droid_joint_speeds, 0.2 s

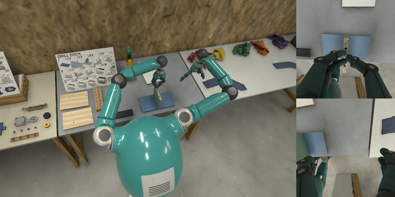R joints 143 112 -97 103 -71 103 -68, 416 -458 205, 0 2 -100, -1 -100 -2, 126, tips 0 -88 138, 12 87 138, -12 87 139. L joints 141 9 -77 59 -70 95 -9, 433 -198 179, -1 0 -100, 1 -100 0, 0, tips 0 9 145, 12 -9 147, -12 -3 145. Torso joints 368. Base. Camera -375 184 1235, 55 -22 -81, -28 -96 7

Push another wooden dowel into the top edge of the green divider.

[0.00, 0.00, 0.00, 0.00, 0.00, 0.00, 0.00, 0.00, 0.000, 0.000, 0.000, 0.000, 0.000, 0.000, 0.000, 0.000, 0.000, -0.07, 0.02, -0.04, 0.12, -0.04, -0.08, 0.06, 1.00, 0.000, 0.000, 0.000, 0.000, 0.000, 0.000, 0.000, 0.000, 0.000, 0.000, 0.000, 0.000, 0.00]
